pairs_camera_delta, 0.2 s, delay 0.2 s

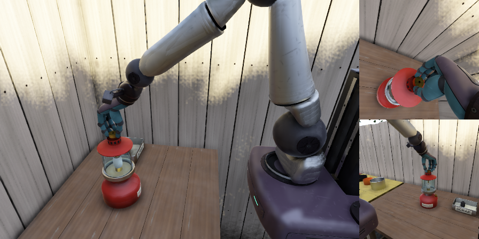R -215 45 701, -1 89 45, -90 -20 38, 21, tips 11 31 124, 21 65 125, 3 68 125, -13 61 122, -27 62 110. Base. Camera 1457, 1 -89 -46

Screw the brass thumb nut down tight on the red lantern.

position x=-2 y=-1 z=+0 rotation rx=+0.3 ry=+18.5 rz=+9.2 grip=-15 thumb thumb_x=+8 thumb_y=+32 thumb_z=-13 index index_x=-1 index_y=-18 index_z=-7 middle middle_x=+1 middle_y=-13 middle_z=-4 ring ring_x=+0 ring_y=+0 ring_z=+0 little little_x=+0 little_y=+1 little_z=+0 | base forward=+0 left=+0 turn_left=+0.0
